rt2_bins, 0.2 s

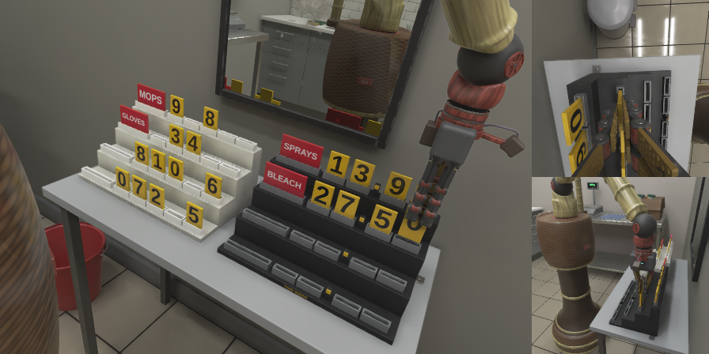R 749 -239 933, 0 1 -100, -96 -27 -1, 5. Base. Camera 131 -399 1272, 65 58 -49, 71 -69 13

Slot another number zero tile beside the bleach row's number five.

0 128 128 121 128 128 128 254 128 128 128
